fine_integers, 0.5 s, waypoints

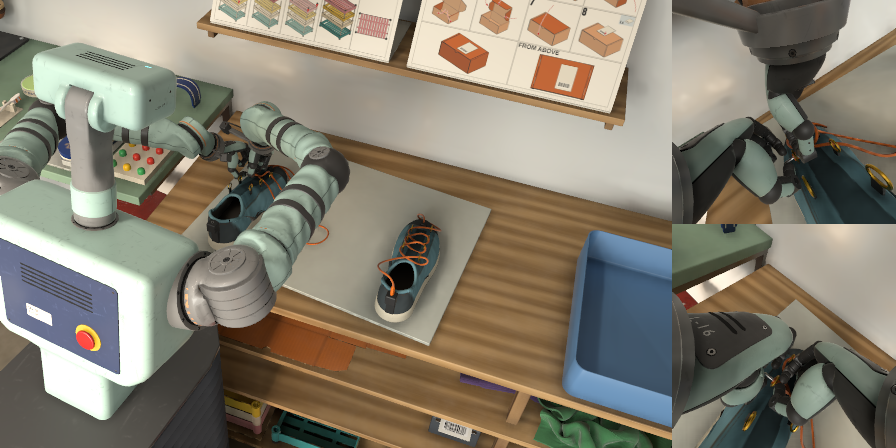R 601 41 78, -34 17 -92, 94 4 -34, 0, tips 15 31 91, 16 44 92, 5 37 53. L 604 60 77, 8 -34 -94, -100 0 -8, 6, tips 14 -26 91, 15 -53 92, 5 -37 62. Base. Camera -445 -619 1123, 66 28 -70, 43 -90 5
60110,4073,7819,-19477,-19644,1777,0,1510,3079,9128,1573,4442,9191,545,3732,5300,60372,6048,7708,20526,-20750,4548,582,1415,-2624,9053,1471,-5258,9221,513,-3672,6231,0,0,0

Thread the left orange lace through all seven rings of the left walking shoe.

60103,4080,7820,-19473,-19642,1785,0,1813,5290,7506,2086,2466,7584,542,3760,5364,60373,6059,7717,20525,-20749,4549,0,1380,-2979,9056,1647,-4188,9140,508,-3700,6195,1,-9,1
